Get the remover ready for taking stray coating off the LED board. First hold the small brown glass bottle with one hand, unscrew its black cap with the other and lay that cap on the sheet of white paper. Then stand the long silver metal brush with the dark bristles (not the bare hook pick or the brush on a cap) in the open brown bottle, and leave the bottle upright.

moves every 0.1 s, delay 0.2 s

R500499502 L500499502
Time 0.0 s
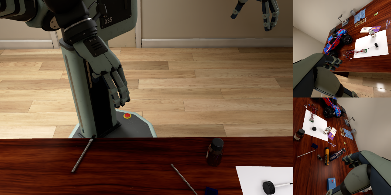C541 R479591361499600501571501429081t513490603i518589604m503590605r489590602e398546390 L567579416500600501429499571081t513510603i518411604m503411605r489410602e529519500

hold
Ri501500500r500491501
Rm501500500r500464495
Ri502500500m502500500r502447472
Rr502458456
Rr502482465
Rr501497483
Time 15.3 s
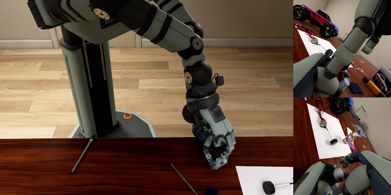C541 R547644369500600500552500414068t515495604i520576605m505575605r492534556e477557403 L544656359466510406406500534000t513468600i517462601m504466599r491464598e538614468

R500477502500503500500
R500485501500519500500
R499494500500535500500
R499500501500538500500
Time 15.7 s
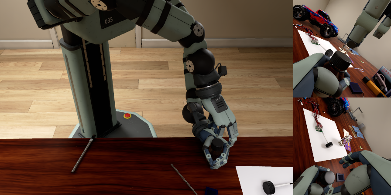C541 R547635369500600500547500412060t513503604i520575605m505576605r492534556e476552404 L544656359467510406406500534000t513468600i517462601m504466599r491464598e538614468

R499501501500535501500
R498501501500530501500e530544537
R499499503500517500500
R499497502499505499500
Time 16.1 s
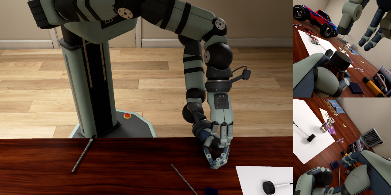C541 R547635369499600500495500400060t513503604i520575605m505576605r492534556e488563416 L545656359466510406406500534000t513468600i517462601m504466599r491464598e538614468

hold
hold
R498511500t500503500i500497500m500498500
R498521500t500506500i500494500m500495500
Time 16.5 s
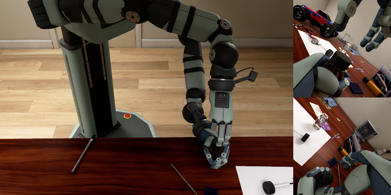C541 R547635369500600500486500401060t513503604i520575605m505576605r492534556e493569422 L545656359467510406406500534000t513468600i517462601m504466599r491464598e538614469

R498523500t500506500i500494500
R498518500t500506500i500494500m500495500
R498510501t500505500i500495500m500495500
Rt500505500i500495500m500495500
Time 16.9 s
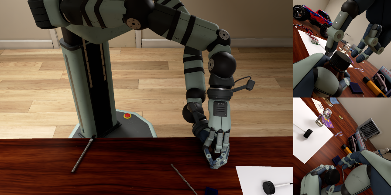C541 R547643369500600500486500401050t513508604i520569605m505571606r492534556e493574422 L545656359466510406406500534000t513468600i517462601m504466599r491464598e538614469

Rt500504500i500495500m500495499
Rt500504500i500495500m500495499
Rt500504500i500495500m500495500
Rt500504500i500496500m500496500
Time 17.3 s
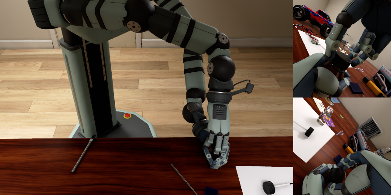C541 R547645369500600500486500401038t513514604i520563605m505565605r492534556e493575422 L545656359466510406406500534000t513468600i517462601m504466599r491464598e538614469

Rt500504500i500496500m500496500
Rt500504500i500496500m500495500
Rt500499500i500496500
Ri500501500m500496500
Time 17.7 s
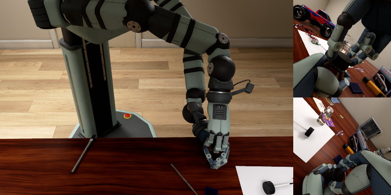C541 R547645369500600500486500401029t513517604i520558605m505559605r492534556e493575422 L545656359466510406406500534000t513468600i517462601m504466599r491464598e538614469

Rt500508499i499497499
Rt502524494i498489497m500491496r500500498 Lt504476489
Rt503531489i498485495m500487494
Rt503528490r500500497
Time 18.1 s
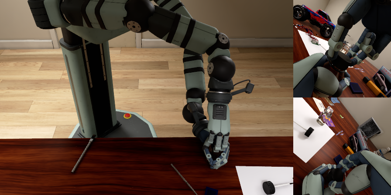C541 R547645369500600500486500401026t513518604i520557605m505557605r492534556e493575422 L545656359466510406406500534000t513468600i517462601m504466599r491464598e538614469

Rt502528490i498484495m500486494
Rr500500498
Ri498485495r500500498
hold
